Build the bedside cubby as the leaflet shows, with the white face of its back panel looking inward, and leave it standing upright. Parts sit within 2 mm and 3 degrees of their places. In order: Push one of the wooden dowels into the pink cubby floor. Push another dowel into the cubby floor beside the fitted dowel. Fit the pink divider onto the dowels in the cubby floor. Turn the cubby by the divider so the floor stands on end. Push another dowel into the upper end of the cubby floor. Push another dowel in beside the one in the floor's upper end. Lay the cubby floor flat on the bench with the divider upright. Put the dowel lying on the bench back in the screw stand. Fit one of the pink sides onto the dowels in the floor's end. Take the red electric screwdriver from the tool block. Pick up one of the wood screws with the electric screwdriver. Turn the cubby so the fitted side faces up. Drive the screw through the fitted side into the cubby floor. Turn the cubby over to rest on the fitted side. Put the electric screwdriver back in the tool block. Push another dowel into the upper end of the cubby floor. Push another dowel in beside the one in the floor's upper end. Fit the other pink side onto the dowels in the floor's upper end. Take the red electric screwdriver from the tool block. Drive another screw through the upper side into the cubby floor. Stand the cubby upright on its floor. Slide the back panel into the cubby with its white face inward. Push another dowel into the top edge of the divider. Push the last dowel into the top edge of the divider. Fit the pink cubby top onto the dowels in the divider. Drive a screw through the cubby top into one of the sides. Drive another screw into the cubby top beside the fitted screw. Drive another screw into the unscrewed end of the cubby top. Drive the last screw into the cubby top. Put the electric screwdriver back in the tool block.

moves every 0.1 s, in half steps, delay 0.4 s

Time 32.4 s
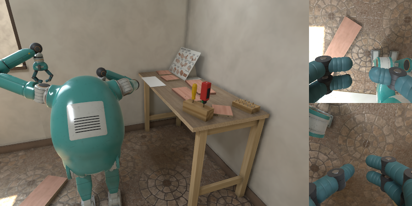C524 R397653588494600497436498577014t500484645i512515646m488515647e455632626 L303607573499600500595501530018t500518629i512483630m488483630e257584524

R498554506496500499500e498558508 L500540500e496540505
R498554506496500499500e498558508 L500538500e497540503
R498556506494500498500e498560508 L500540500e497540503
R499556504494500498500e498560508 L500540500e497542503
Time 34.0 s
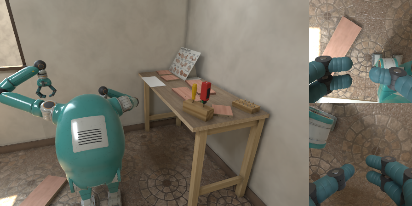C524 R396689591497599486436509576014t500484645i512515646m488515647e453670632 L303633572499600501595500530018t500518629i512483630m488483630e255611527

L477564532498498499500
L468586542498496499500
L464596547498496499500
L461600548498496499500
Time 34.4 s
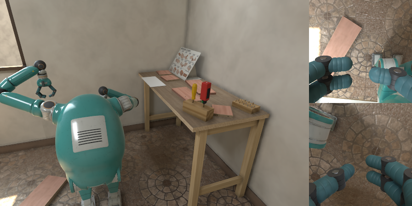C524 R396690591497599486436509576014t500484645i512515646m488515647e453670632 L302636573499600500595501530018t500518629i512483630m488483630e254612527

L463600549498494499500
L463598549
L463600549497496501500
L466602548497494501500
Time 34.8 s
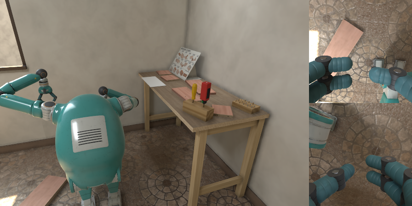C524 R396690591497599486436509576014t500484645i512515646m488515647e453670632 L294656583500600498594501533018t500518629i512483630m488483630e253617525

L473606544498494499500e500518532
L484608537498492499500
L495610528496490501500
L510614516494490500500
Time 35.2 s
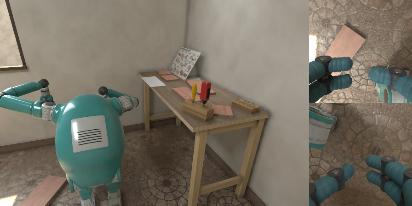C524 R396690591497599486436509576014t500484645i512515646m488515647e453670632 L286681595500600495593502538018t500518629i512483630m488483630e252622530

L523614507492488499500
L537608495492486499500
L547604486492486499500e512540548
L555600480490486499500
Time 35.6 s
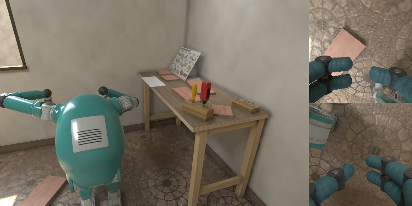C524 R396690591497599486436509576014t500484645i512515646m488515647e453670632 L286706600502599490590503544018t500518629i512483630m488483630e253628540

L557596479490484499500
L559596475490484499500
L561596473490486499500
L560594475490486499500
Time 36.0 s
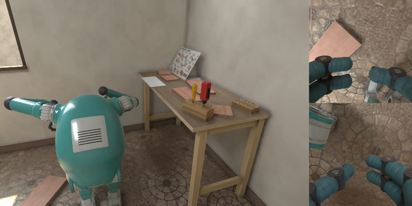C524 R396690591497599486436509576014t500484645i512515646m488515647e452670632 L297729597504598482585506553018t500518629i512483630m488483630e255638550

L560594475490484499500
L561594473490484499500e539566536
L560594469491486501500
L564588464492486499500
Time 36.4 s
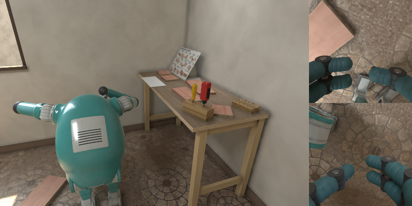C524 R396690591497599486436509576014t500484645i512515646m488515647e452670632 L308747592507597476579510561018t500518629i512483630m488483630e260652560

L568582457492486499500
L572572447492488499500
L573562437494490500500
L573552429496492499500
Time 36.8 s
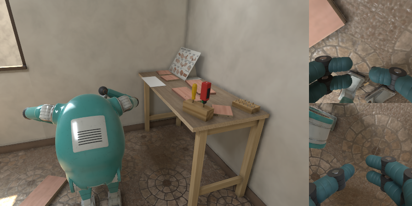C524 R396690591497599486436509576014t500484645i512515646m488515647e453670632 L324770584511594468570515569018t500518629i512483630m488483630e269668566

L574546425496492499500e535550496
L575540423494492498500
L576538421494494498500
L574536421496494501500
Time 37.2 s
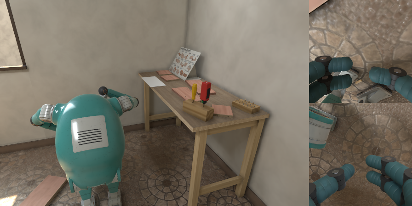C524 R396690591497599486436509576014t500484645i512515646m488515647e453670632 L339782572513593465566518573018t500518629i512483630m488483630e278682566

L573536423496494501500
L566532433496494499500
L554526444
L541520457498496499500e531528487
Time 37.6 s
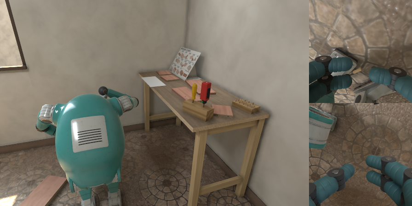C524 R396690591497599486436509576014t500484645i512515646m488515647e453670632 L355791554516591462562521576018t500518629i512483630m488483630e287694564

L531514468
L516508482
L504502493
L500500500
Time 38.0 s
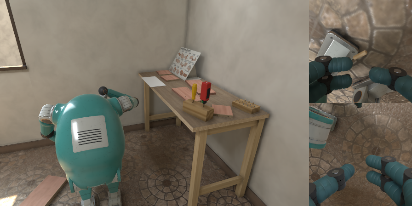C524 R396690591497599486436509576014t500484645i512515646m488515647e453670632 L368797542517590460559523577018t500518629i512483630m488483630e295703559

hold
hold
L501510490500508500500
L500520479502518501500
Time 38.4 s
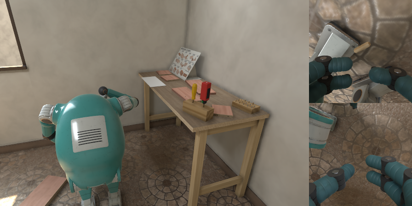C524 R396690591497599486436509576014t500484645i512515646m488515647e453670632 L370798539518590460559523577018t500518629i512483630m488483630e297704559

L502522475502522501500
L503520478499520502500
L500524487499512502500
L500526494502506501500
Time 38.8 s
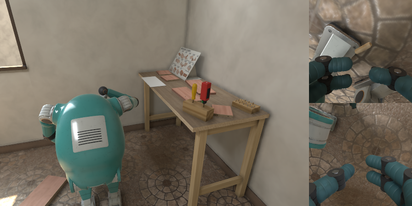C524 R396690591497599486436509576014t500484645i512515646m488515647e453670632 L370800537515590460564523574018t500518629i512483630m488483630e299705558

L501516498
hold
hold
L500500500
